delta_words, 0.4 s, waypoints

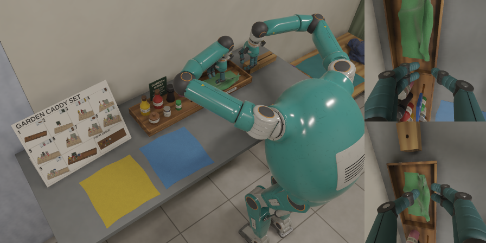R 317 1110 1396, -13 98 17, 57 21 -79, 22, tips 0 -20 145, 12 19 147, -12 19 147. L 155 1107 1282, -12 98 18, 57 21 -80, 23, tips 0 21 145, 12 -19 147, -12 -19 146. Base. Camera 2074, 0 74 67, 100 0 0

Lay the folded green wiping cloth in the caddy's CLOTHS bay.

R left 4 down 4 away 5 tipnear 1 tipright 1 close 11t500505500i500494500m500494500 L left 3 down 5 away 6 tipnear 1 tipright 1 close 9t500496500i500505500m500504500 B500500500
